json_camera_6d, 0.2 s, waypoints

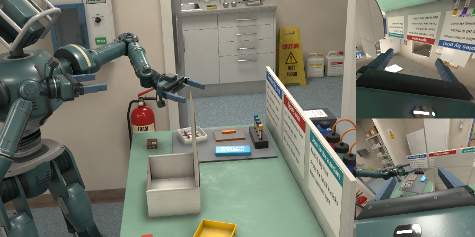R -253 -114 1538, 90 -15 41, 43 32 -84, 110. L 50 -93 1776, 80 30 -52, 60 -44 67, 110. Base. Camera 1716, -7 -93 -37
{"right": {"position": [-0.253, -0.114, 1.538], "rotation": [0.005, -0.935, -0.355, 0.435, 0.321, -0.841], "gripper": 0.110}, "left": {"position": [0.050, -0.093, 1.776], "rotation": [0.033, 0.847, 0.531, 0.601, -0.441, 0.666], "gripper": 0.110}, "base": [0.000, 0.000, 0.000]}

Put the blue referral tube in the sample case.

{"right": {"position": [-0.253, -0.114, 1.538], "rotation": [0.005, -0.935, -0.355, 0.435, 0.322, -0.841], "gripper": 0.110}, "left": {"position": [0.073, -0.087, 1.841], "rotation": [-0.123, 0.861, 0.493, 0.408, -0.409, 0.816], "gripper": 0.110}, "base": [0.000, 0.000, 0.000]}
